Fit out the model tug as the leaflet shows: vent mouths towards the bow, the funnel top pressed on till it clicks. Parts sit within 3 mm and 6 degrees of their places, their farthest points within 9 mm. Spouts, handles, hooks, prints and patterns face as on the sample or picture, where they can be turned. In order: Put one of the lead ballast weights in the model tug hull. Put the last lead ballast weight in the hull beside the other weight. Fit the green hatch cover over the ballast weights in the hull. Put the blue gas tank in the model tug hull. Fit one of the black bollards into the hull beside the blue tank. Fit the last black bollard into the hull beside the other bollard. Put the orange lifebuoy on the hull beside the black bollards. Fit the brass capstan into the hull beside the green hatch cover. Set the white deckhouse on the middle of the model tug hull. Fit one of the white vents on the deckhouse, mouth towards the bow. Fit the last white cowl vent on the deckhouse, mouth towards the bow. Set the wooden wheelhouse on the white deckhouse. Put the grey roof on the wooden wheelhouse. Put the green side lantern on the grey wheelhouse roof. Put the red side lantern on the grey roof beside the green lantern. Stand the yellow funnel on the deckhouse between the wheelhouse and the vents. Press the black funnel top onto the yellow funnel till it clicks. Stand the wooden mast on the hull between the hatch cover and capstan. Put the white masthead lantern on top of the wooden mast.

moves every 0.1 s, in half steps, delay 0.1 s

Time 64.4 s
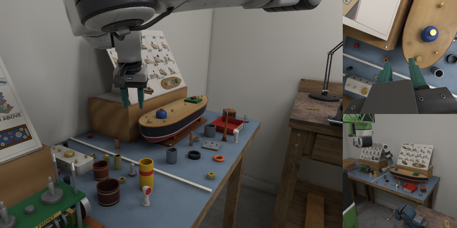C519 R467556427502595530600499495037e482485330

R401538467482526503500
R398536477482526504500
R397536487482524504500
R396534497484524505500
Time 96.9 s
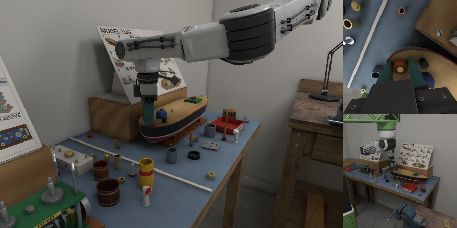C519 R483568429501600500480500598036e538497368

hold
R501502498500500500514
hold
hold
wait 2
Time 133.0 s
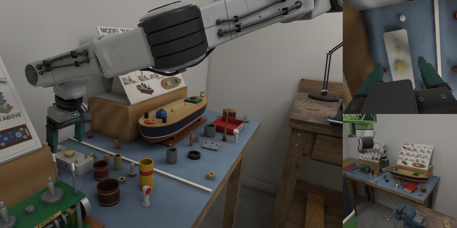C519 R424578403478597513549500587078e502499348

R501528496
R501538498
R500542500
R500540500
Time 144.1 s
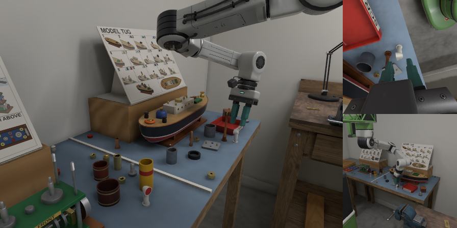C519 R565575449483596480574499433030e502495429

R500498500500504500507
R500498500500506500500
R500500500500512500500
R500500500500516500500
R500500500502522501500
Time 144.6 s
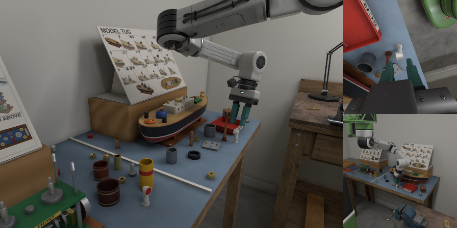C519 R564575449482596481570499428037e502494430

R498500499503528499500e504480514
R498500499501530498500
R500498500500530500500
R500498500500526500500
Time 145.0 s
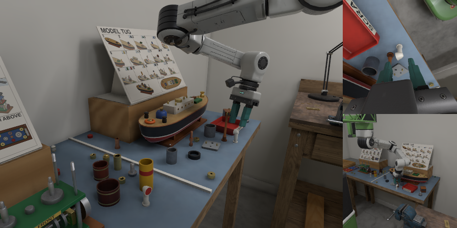C519 R564575449479597486554500416037e503490433

R500500500500520500500
R500500500500514500500
R502500501500508500500
hold
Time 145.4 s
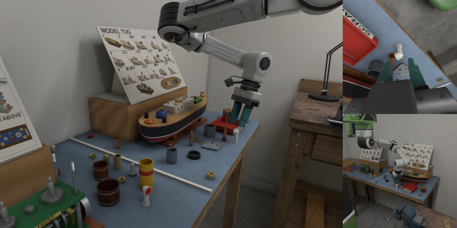C519 R564575449477597489542500409037e503489435

hold
R500496500500498500493
R501494498500494500500
R501490498500488500500
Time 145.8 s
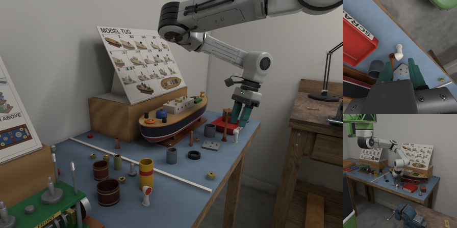C519 R564575449477597489543500410037e503489434

R501486498500482500500
R501482498500474500500
R501482498500470500500
R501486498500468500500
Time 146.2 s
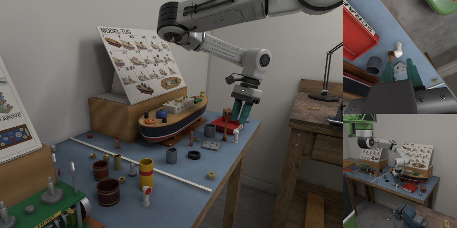C519 R564572448479597486556500417030e502489432

R500494500499468502500
R500508500499472502500
R500520500500478500500
R501522498500488500500e501512496
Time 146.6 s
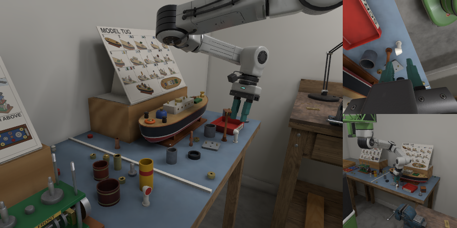C519 R564572448482597481572500431030e501493429

R500520500
hold
hold
R501500498
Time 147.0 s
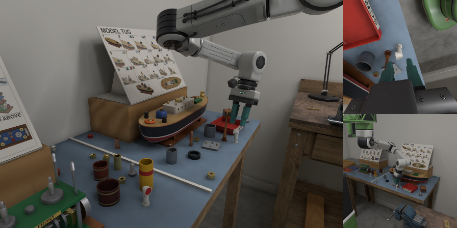C519 R564575448482597481575500433030e502494429

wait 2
R502500501500502500500
R502502501500508500500
R500504500500516500500
R500506500500522500500
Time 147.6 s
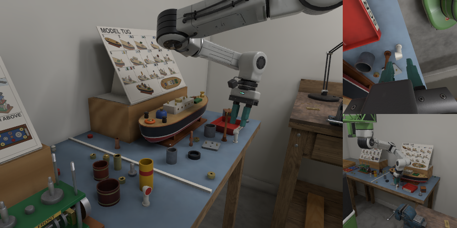C519 R565575448482597481572500430030e502494430

R499510502501530498500
R499516502501532498500
R499534502500524500500
R502548501500512500500
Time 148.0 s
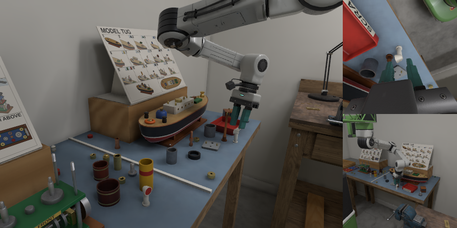C519 R564579448479597485556500417030e503494432

R502544501
R500528500e509512505
R500514500
hold
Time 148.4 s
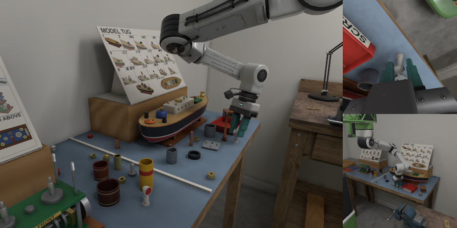C519 R565587449479597486554500416030e505497433

hold
R500498500500502500493
hold
R500500500500500500493
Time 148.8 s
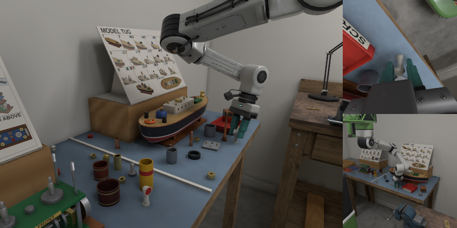C519 R565587449479597486553500415029e505497433

hold
R501500498500500500493
hold
R500498500500500500493
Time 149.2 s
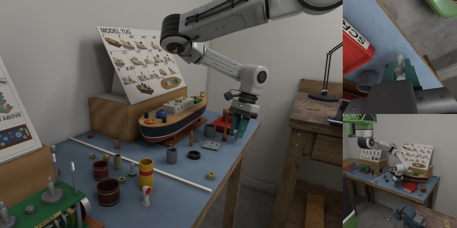C519 R565587448479597486553500415022e505497433

hold
R500500500500500500494
R500500500
R500500500500500500493
hold
